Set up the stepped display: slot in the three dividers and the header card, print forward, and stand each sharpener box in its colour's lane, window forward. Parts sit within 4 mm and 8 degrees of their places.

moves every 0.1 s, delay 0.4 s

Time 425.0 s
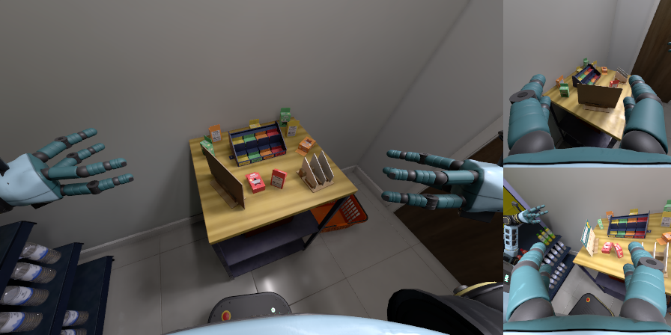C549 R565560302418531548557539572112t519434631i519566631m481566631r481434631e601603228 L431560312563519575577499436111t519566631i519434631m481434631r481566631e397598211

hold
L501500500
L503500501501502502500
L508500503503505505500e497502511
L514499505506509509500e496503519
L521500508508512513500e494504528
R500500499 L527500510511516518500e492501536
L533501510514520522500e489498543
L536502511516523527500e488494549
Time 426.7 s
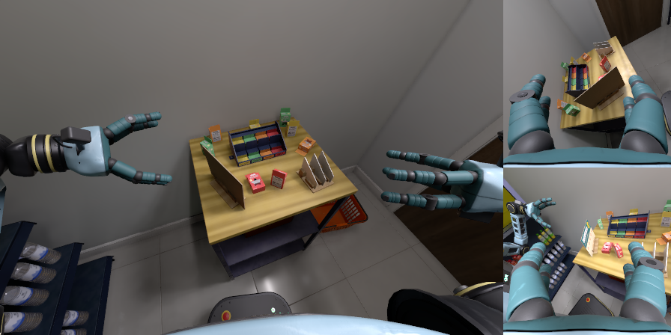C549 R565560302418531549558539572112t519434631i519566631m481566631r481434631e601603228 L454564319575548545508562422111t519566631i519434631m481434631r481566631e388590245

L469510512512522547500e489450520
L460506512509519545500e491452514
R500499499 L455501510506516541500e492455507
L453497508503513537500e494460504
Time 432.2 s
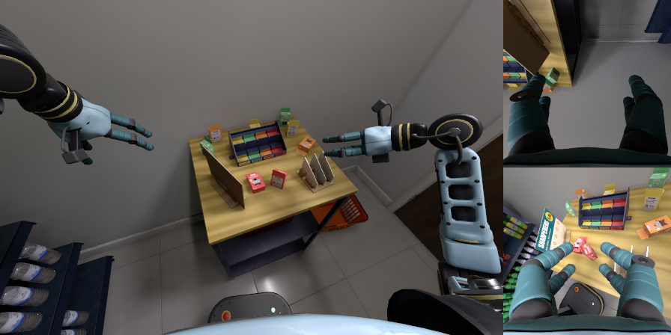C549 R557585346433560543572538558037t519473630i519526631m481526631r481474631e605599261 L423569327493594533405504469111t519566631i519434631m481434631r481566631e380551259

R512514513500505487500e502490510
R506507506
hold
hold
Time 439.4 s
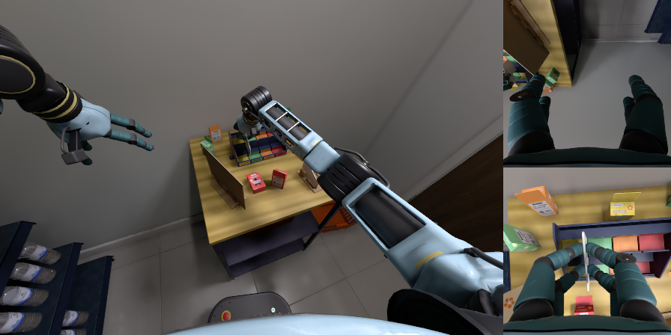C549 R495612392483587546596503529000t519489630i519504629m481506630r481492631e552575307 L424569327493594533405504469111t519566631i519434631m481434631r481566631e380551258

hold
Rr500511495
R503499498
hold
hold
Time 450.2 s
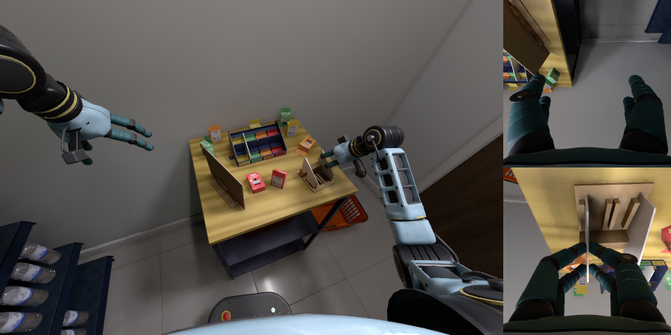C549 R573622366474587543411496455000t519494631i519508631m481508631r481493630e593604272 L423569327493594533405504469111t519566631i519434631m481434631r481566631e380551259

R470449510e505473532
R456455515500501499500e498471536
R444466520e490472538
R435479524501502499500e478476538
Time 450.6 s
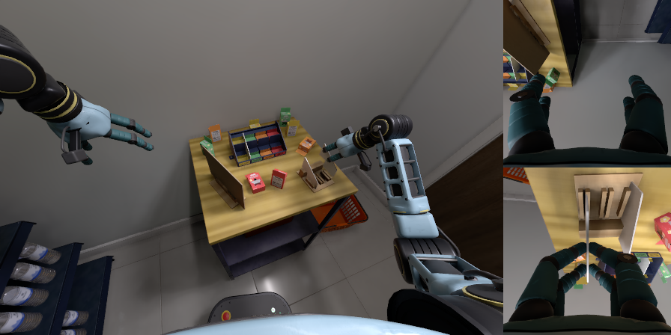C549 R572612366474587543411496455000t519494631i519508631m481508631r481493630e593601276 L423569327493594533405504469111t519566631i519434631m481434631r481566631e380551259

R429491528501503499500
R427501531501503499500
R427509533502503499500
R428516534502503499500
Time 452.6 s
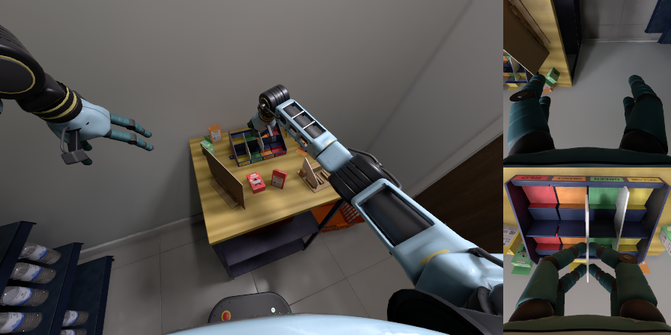C549 R508612397483587547407501464000t519494631i519508631m481508631r481493630e559576308 L423569327493594533405504469111t519566631i519434631m481434631r481566631e380551258

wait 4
R501500499500500501500i500488494r500509496
R502501498499500502500
R502501498499499503500
R503502498498499504500
R502503499
R502505499
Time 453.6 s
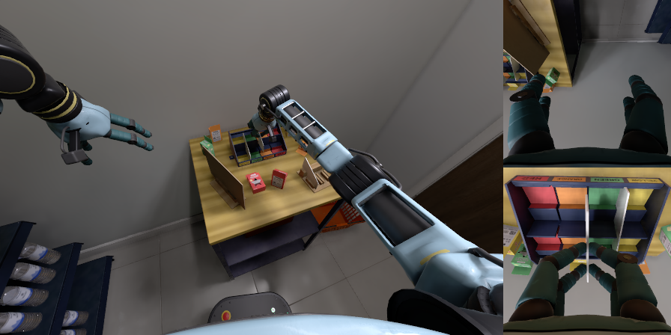C549 R508612397483587547407501464000t519494631i519508631m481508631r481493631e559576308 L423569327493594533405504469111t519566631i519434631m481434631r481566631e380551258

R501506499
R501507499
R501507499
R501507500
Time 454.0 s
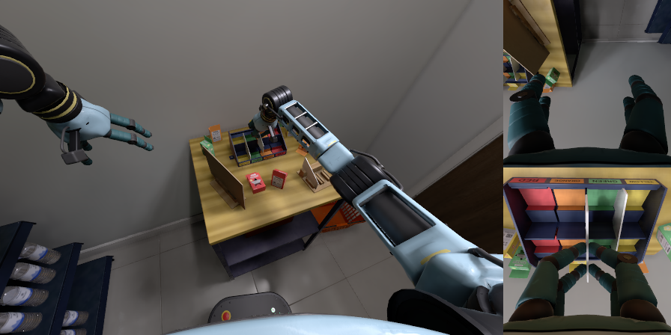C549 R508613397479587545407497463000t519494631i519508631m481508631r481493631e560577307 L423569327493594533405504469111t519566631i519434631m481434631r481566631e380551258

R501507500
R501507500
R501507499
R501507499
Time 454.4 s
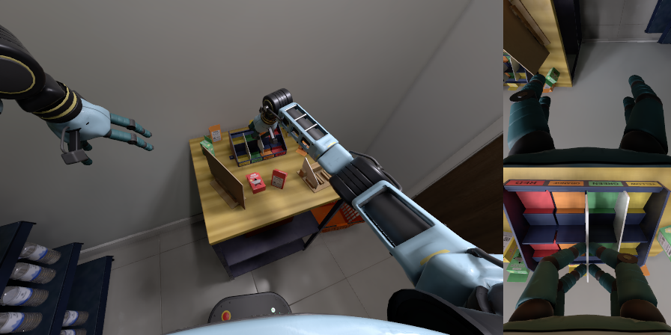C549 R508616397479587545407497463000t519494631i519508631m481508631r481493631e559578307 L423569327493594533405504469111t519566631i519434631m481434631r481566631e380551258

R501506498
R501506498
R501507498
R501507498
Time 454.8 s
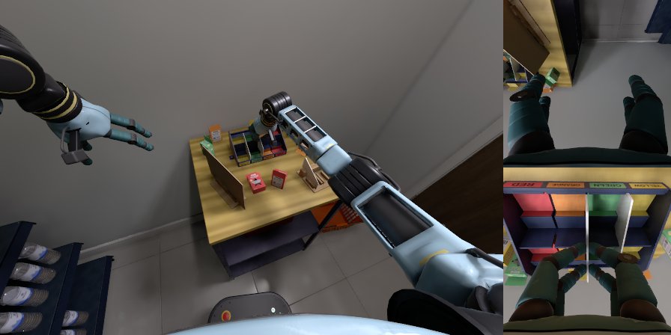C549 R508619397479587545407497463000t519494631i519508631m481508631r481493631e559578307 L423569327493594533405504469111t519566631i519434631m481434631r481566631e380551258

R501507498
R501507499
R501506499
hold
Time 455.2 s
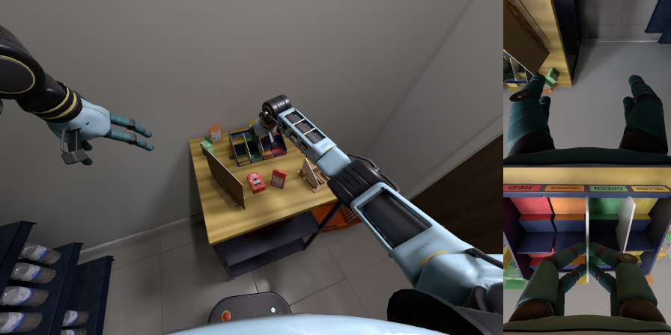C549 R508621397479587545407497463000t519494631i519508631m481508631r481493631e559579306 L423569327493594533405504469111t519566631i519434631m481434631r481566631e380551258

hold
hold
Rt500506498i500489495r500508497
Rt500503499i500495498m500496498r500504499
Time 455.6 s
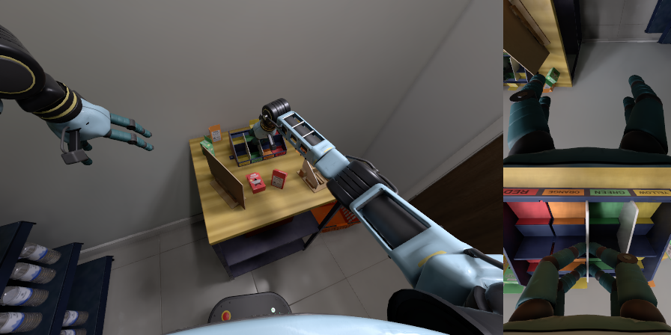C549 R508623397479587545407497463000t519494631i519508631m481508631r481493631e558579306 L423569327493594533405504469111t519566631i519434631m481434631r481566631e380551258

Rt500499500i500501500m500501500r500499500
Rt500498500i500503500m500503500r500498500
Rt500496500i500504500m500504500r500496500
Rt500486500i500513500m500513500r500487500
Rt500482500i500516500m500516500r500483500
hold
Rt500494500
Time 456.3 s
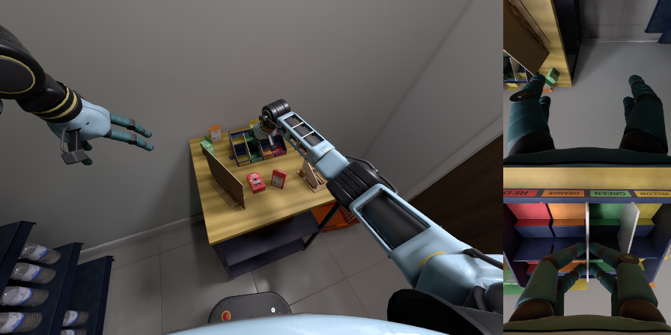C549 R508624397479587545407497463003t519492631i519510631m481510631r481491631e558579306 L423569327493594533405504469111t519566631i519434631m481434631r481566631e380551258

hold
hold
R502496498
R503492496
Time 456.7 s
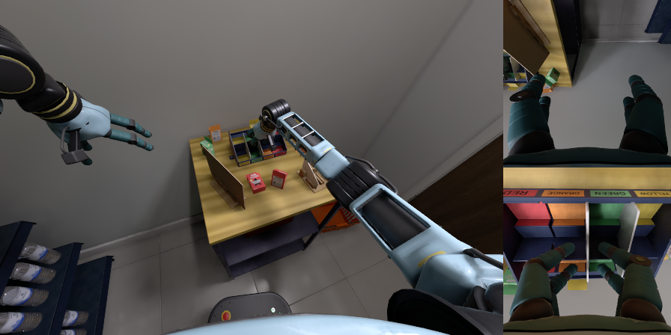C549 R508624397479587545407497463035t519474631i519525631m481525631r481475631e558579306 L423569327494594533405504469111t519566631i519434631m481434631r481566631e380551258

R508484492
R514476486501499500500
R525470478501499499500
R535468469501498498500
R546471461501497498500
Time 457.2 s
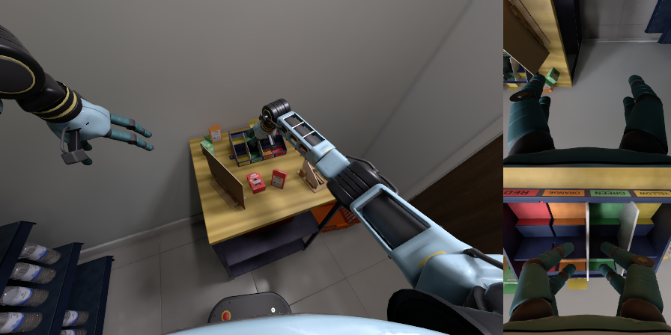C549 R509622397479587545407497463037t519474631i519526631m481526631r481474631e560580306 L423569327494594533405504469111t519566631i519434631m481434631r481566631e380551258

R554476455501497498500
R559483452500496498500
R561489449500496497500
R560496449500496497500
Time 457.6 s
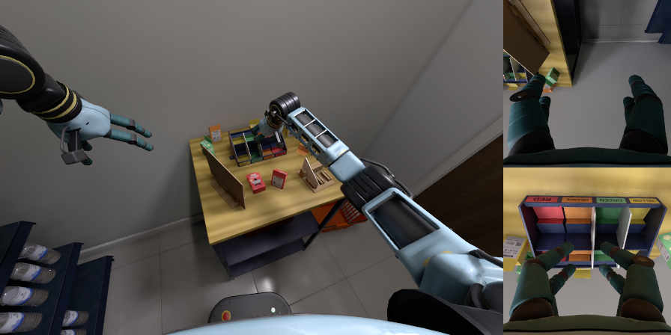C549 R515614391480587546408498462037t519474631i519526631m481526631r481474631e569582304 L423569327494594533405504469111t519566631i519434631m481434631r481566631e380551258

R558502449500497497500e557501453
R552508453500497498500
R543512460500497498500
R531513471
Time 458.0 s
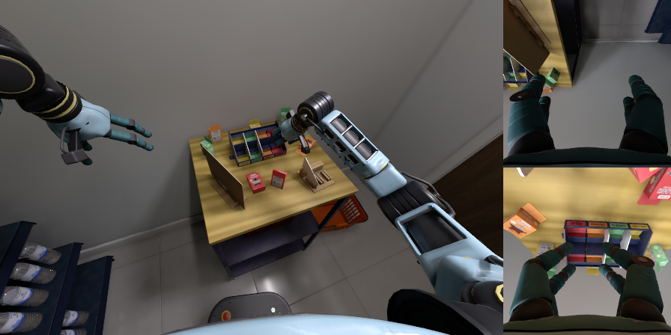C549 R535607375480586547409501458037t519474631i519527631m481526631r481474631e595586292 L423569327494594533405504469111t519566631i519434631m481434631r481566631e380551258

R519512481
R510508490
R504505495
hold
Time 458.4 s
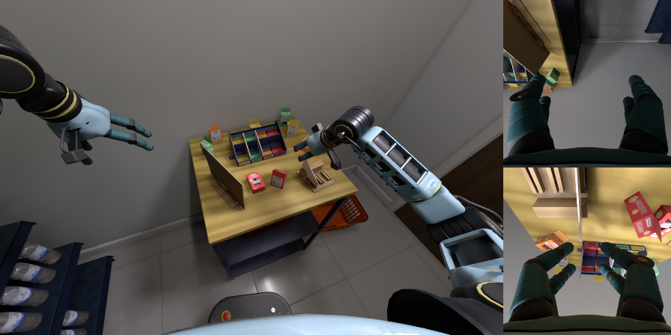C549 R550609362480586547410504456037t519474631i519527631m481526631r481474631e607585280 L423569327494594533405504469111t519566631i519434631m481434631r481566631e380551259

hold
hold
R501503498t500505500i500495500m500495500r500505500
R501507498501500500500
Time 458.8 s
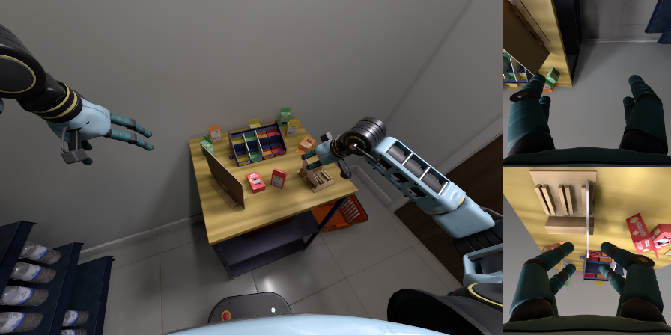C549 R555612357480586547411504455037t519474631i519527631m481526631r481474631e612583274 L423569327493594533405504469111t519566631i519434631m481434631r481566631e380551259

R501514498t500506500i500495500r500505500
R501519498502500501500t500506500i500495500m500495500r500505500
R501522498t500506500i500495500r500505500
R501521498t500506500i500495500m500496500r500505500
R500516498t500506500i500495500m500495500r500505500
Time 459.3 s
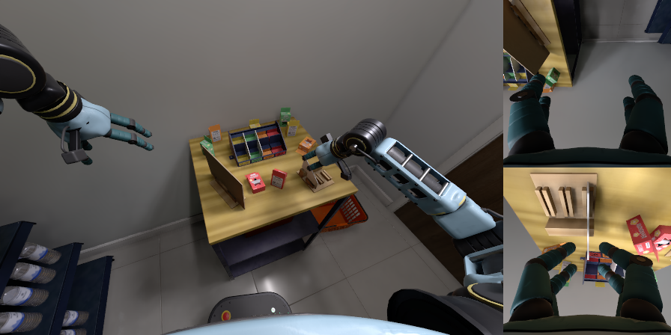C549 R555614357481586547411504455028t519478631i519523631m481523631r481478631e613583273 L423569327493594533405504469111t519566631i519434631m481434631r481566631e380551259

R500511498t500506500i500495500r500505500
Rt500506500i500495500m500496500r500505500
Rt500506500i500495500m500496500r500505500
R500500499t500506500i500495500m500496500r500505500
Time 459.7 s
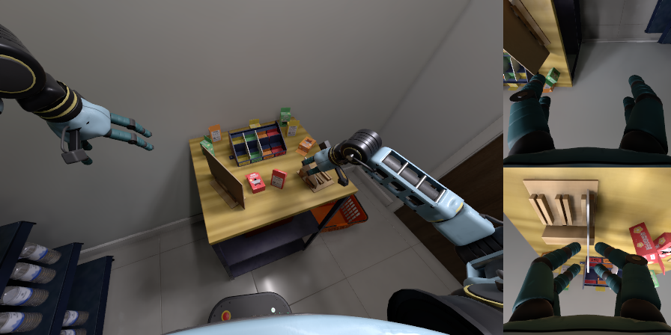C549 R555621357480585548411504455016t519486631i519517631m481518631r481483631e613585271 L423569327493594533405504469111t519566631i519434631m481434631r481566631e380551259

Ri500495500m500496500r500505500
Rt500501499i500499500m500496500r500505500
Rt500500499m500495500r500505500
Rt500505498i500494498m500497499r500503499
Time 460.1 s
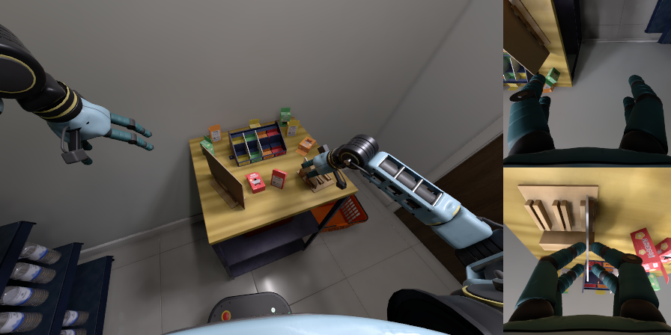C549 R555623357480585548411504455004t519492631i519512631m481514631r481488631e613585270 L423569327493594533405504469111t519566631i519434631m481434631r481566631e380551259

Rt500509497i500489496m500493497r500507496
Rt500510496i500488495m500490495r500509495
hold
R499500499
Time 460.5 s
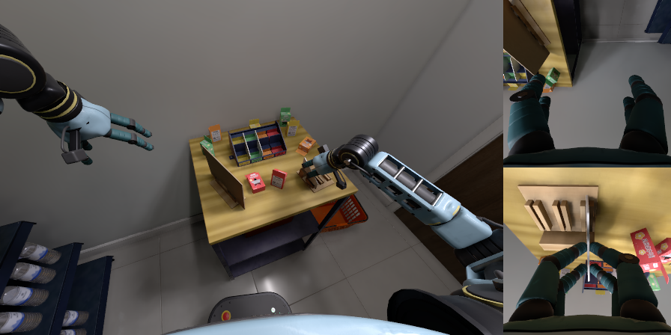C549 R555623357480585548411504455001t519493631i519511632m481510631r481494631e613585270 L423569327493594533405504469111t519566631i519434631m481434631r481566631e380551259

hold
hold
hold
hold
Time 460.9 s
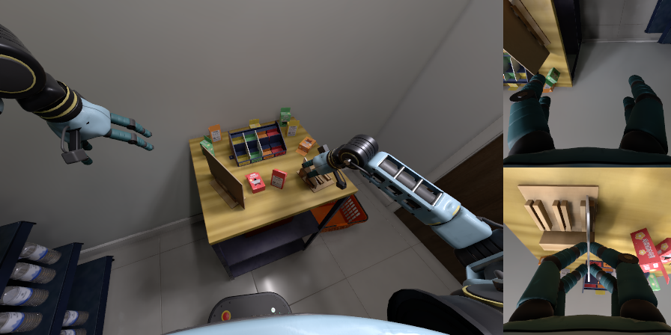C549 R555623357480585548411504455000t519495631i519509631m481510631r481495630e613585270 L423569327493594533405504469111t519566631i519434631m481434631r481566631e380551259

R500497499
R500494499
R500489499
R499483499
R498476501
R497471503500501500500
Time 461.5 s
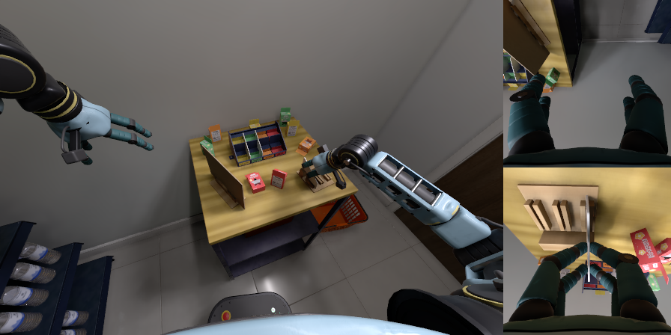C549 R555622357480586548411504455000t519495631i519509631m481509631r481495630e613585270 L423569327493594533405504469111t519566631i519434631m481434631r481566631e380551259

R491470512
R483473521499502501500
R473481535499503501500
R464489545499504501500
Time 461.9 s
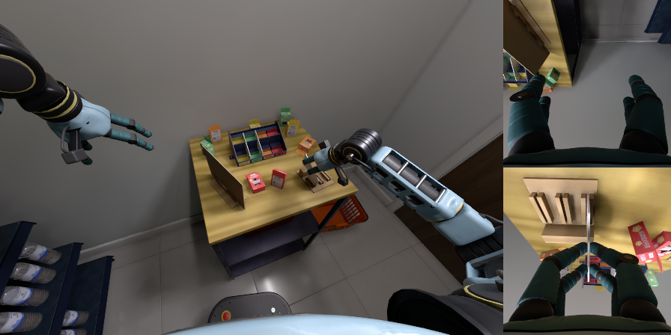C549 R555617357480585548411504455000t519495631i519509631m481509631r481495630e613584271 L423569327493594533405504469111t519566631i519434631m481434631r481566631e380551259

R457496554499504501500
R453500559499505501500
R452502561499505501500
R453502560500505501500
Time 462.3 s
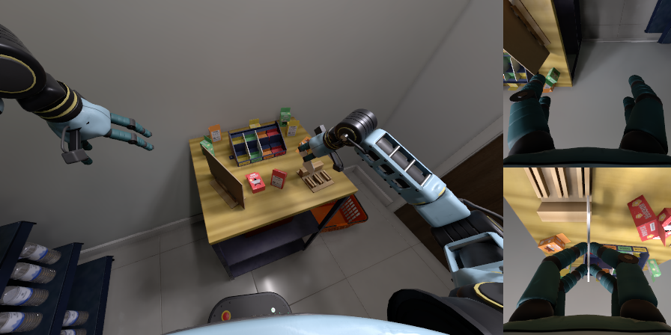C549 R549609365480586547410503457000t519495631i519509631m481509631r481495630e607585280 L423569327493594534405504469111t519566631i519434631m481434631r481566631e380551259

R458502555500504501500
R465503547
R475505534501503500500
R484506522501502500500
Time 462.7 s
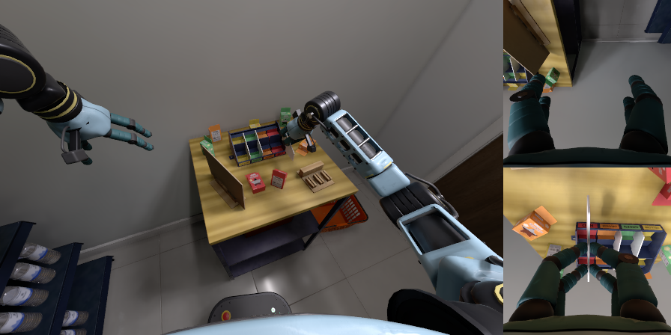C549 R534609384481587546408501462000t519495631i519509631m481509631r481495630e588585296 L423569327493594533405504469111t519566631i519434631m481434631r481566631e380551259

R492506512i500488494r500507496
R497504506
R499503502
hold
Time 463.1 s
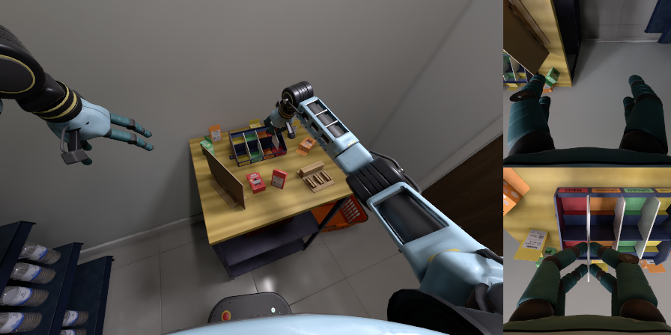C549 R523611399483587546406500465000t519495631i519509631m481509631r481495630e569577306 L424569327493594533405504469111t519566631i519434631m481434631r481566631e380551258

hold
hold
R502500499
R503502498501498501500
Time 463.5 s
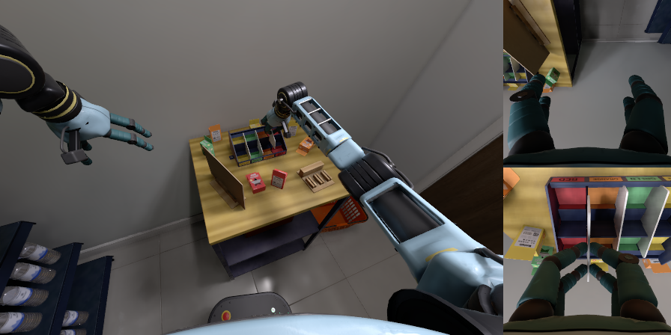C549 R521612402483587546406500465000t519495631i519509631m481509630r481494630e564575308 L423569327493594533405504469111t519566631i519434631m481434631r481566631e380551258

R503504498501497501500
R503506498
R502506498
R501507498
R500507499
R500507499
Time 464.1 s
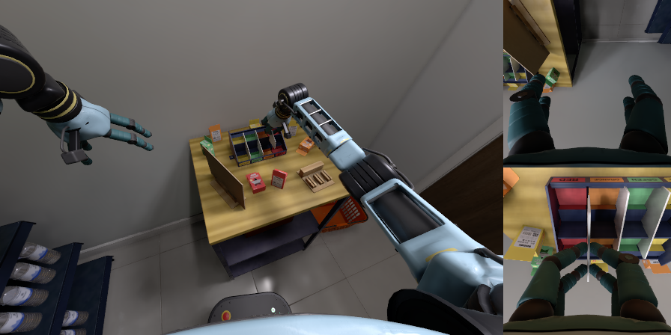C549 R522613402481586547407500464000t519495631i519509631m481509630r481494630e565576307 L423569327494594533405504469111t519566631i519434631m481434631r481566631e380551258

R500506500
R501506500
R501507500
R501507499
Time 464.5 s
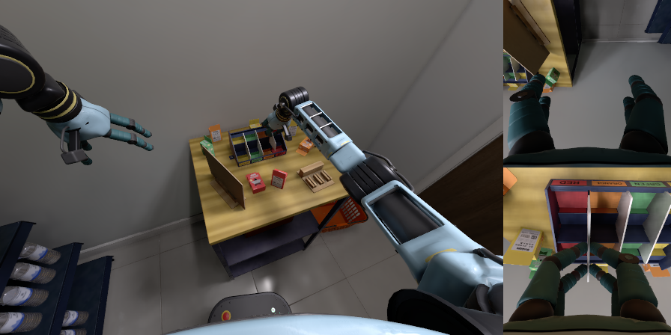C549 R522616402481586547407500463000t519495631i519509631m481509630r481494630e565577307 L423569327493594533405504469111t519566631i519434631m481434631r481566631e380551258

R501508499
R501508499
R501507499
R501507499
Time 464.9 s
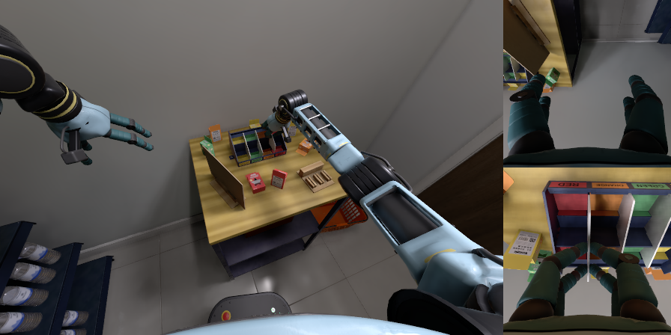C549 R522618402481586547407500463000t519495631i519509631m481509630r481494630e564577307 L423569327493594534405504469111t519566631i519434631m481434631r481566631e380551259

R501507499
R501507499
R500507499
R501505499
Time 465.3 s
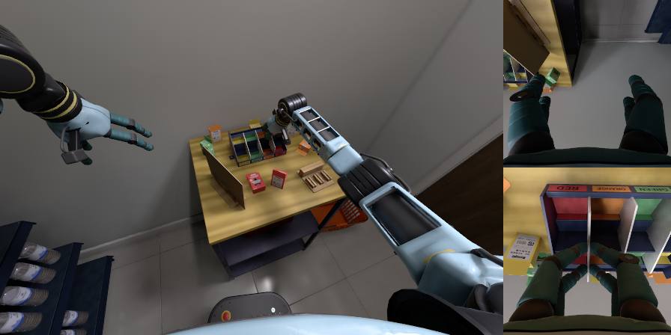C549 R522621402481586547407500463000t519496631i519509631m481509630r481494630e564578307 L423569327493594533405504469111t519566631i519434631m481434631r481566631e380551259

R501503499
hold
hold
Rt500505498i500492497m500494498r500504499
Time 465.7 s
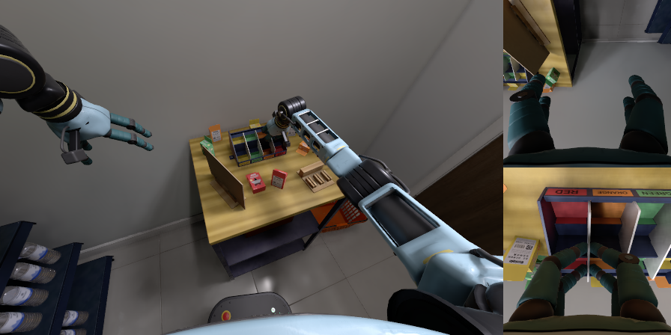C549 R522623402481586547407500463000t519496631i519509631m481509630r481494630e564579306 L423569327493594533405504469111t519566631i519434631m481434631r481566631e380551259

Rt500501499i500498499m500499499r500501499
Rt500498500i500502500m500502500r500498500
Rt500497500i500504500m500504500r500497500
Rt500491500i500506500m500506500r500493500
Rt500490500i500508500m500508501r500492501
Ri500503500m500504501
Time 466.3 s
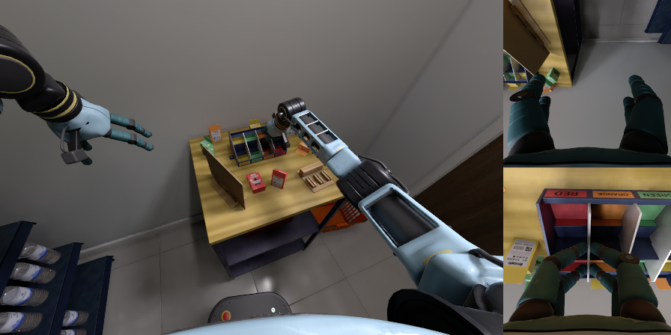C549 R522624402481586547407500463000t519494631i519511631m481510630r481493630e564579306 L423569327493594533405504469111t519566631i519434631m481434631r481566631e380551259

Rt500497500m500500501
Rm500499500
R500497498i500499500r500499500
R501493497
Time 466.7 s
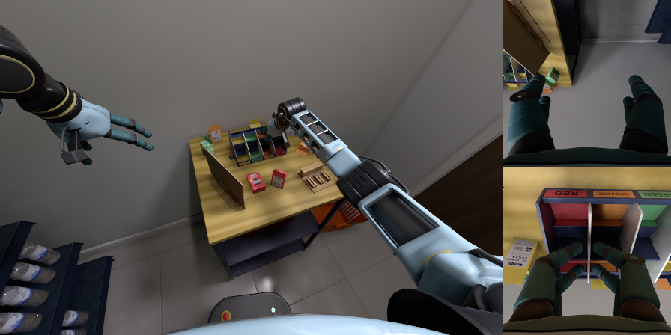C549 R522624402481586547407500463016t519485631i519517631m481516631r481487631e564579306 L423569327493594533405504469111t519566631i519434631m481434631r481566631e380551258

R502486495499501501500
R506478492498504501500
R512469488495508501500
R521463484492514501500
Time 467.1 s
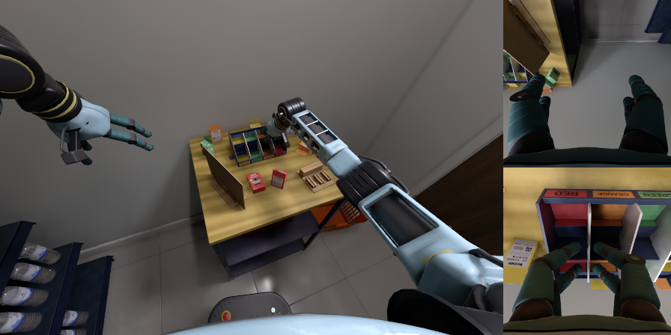C549 R522623402481586547407500463017t519484631i519517631m481516631r481485631e564579306 L423569327493594533405504469111t519566631i519434631m481434631r481566631e380551258

R535460482489521501500
R547462480487527502500
R558467481486531501500
R565474482485533500500
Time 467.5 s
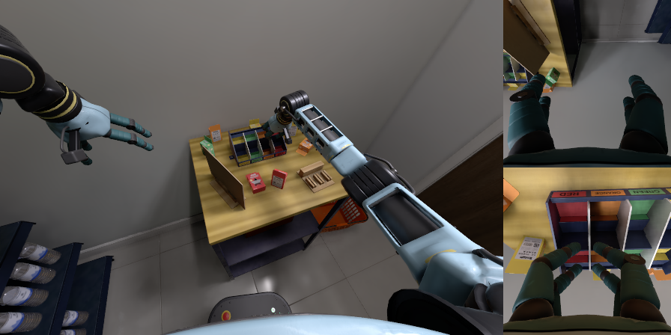C549 R525615399484588544405497470016t519484631i519516631m481516631r481484631e568578306 L423569327494594533405504469111t519566631i519434631m481434631r481566631e380551258

R568481483486534499500
R566488485487533498500e517483501
R557494488490530498500e516484500
R546499490492524498500e514484501
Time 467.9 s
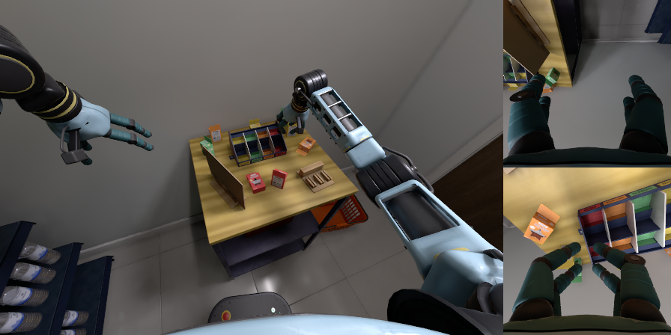C549 R542604393495594534400494502016t519484631i519516631m481516631r481484631e575574307 L423569327494594533405504469111t519566631i519434631m481434631r481566631e380551258

R531502493495517498500e509488501
R518504495497510498500
R508503497498505499500
hold
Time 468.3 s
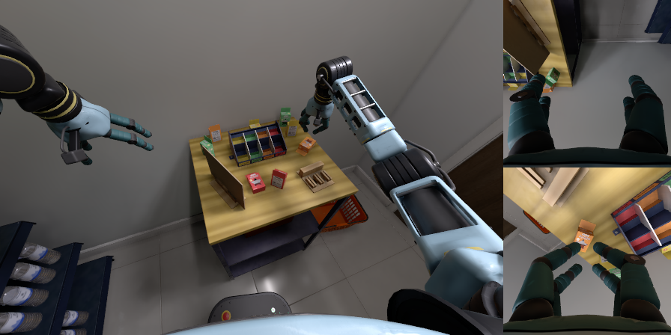C549 R559601389505597523406497533016t519484631i519516631m481516631r481484631e580570307 L423569327493594533405504469111t519566631i519434631m481434631r481566631e380551258

hold
hold
hold
B500498504
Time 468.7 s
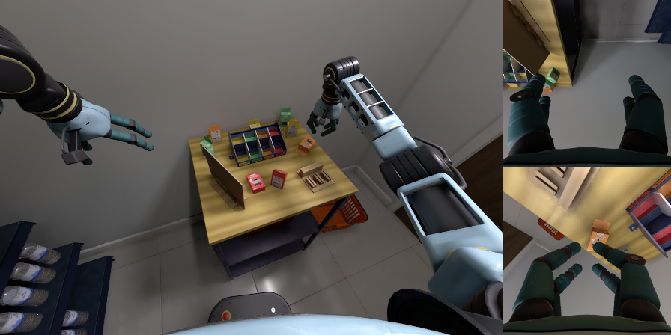C549 R566602388509598518411500545016t519484631i519516631m481516631r481484631e582568307 L423569327493594533405504469111t519566631i519434631m481434631r481566631e380551258

B501492513
B501484525
B502476538
B503470549
B505464559
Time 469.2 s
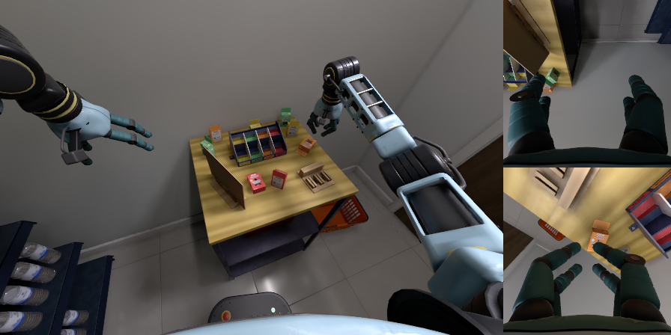C549 R566602388510598518411500545016t519484631i519516631m481516631r481484631e583568307 L424569327494594533405504469111t519566631i519434631m481434631r481566631e380551259

B505458567
B506454574
B507451578
B507450581
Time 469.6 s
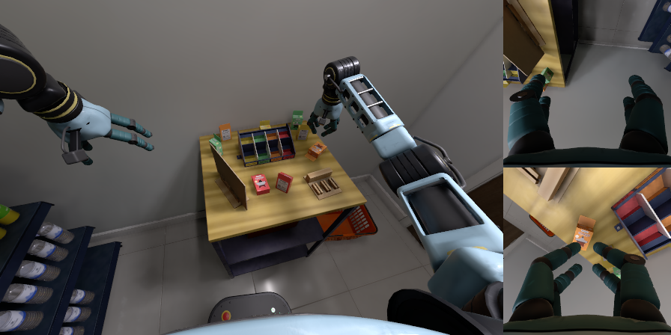C549 R566602388509598518411500545016t519484631i519516631m481516631r481484631e582568307 L424569327493594534405504469111t519566631i519434631m481434631r481566631e380551259

B507449583
B507450582
R500499499 B507452579
B506455574
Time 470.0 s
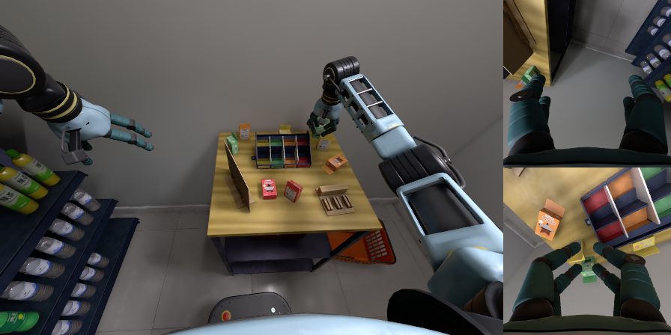C549 R566602388509598518411500545016t519484631i519516631m481516631r481484631e582568307 L423569327494594534405504469111t519566631i519434631m481434631r481566631e380551259

B505458567
B504463559
B504470549
B503477539
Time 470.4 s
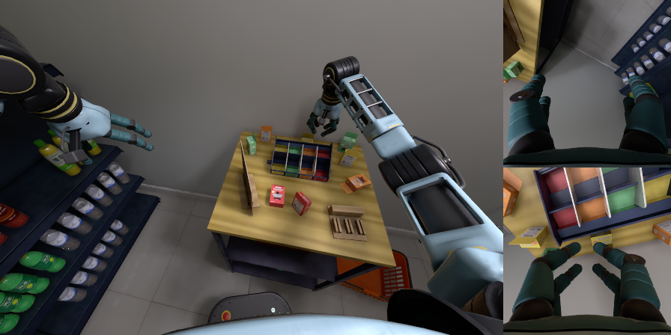C549 R566602388509598518411500545016t519484631i519516631m481516631r481484631e582567307 L423569327493594533405504469111t519566631i519434631m481434631r481566631e379551259

B502484526
B500491514
hold
hold
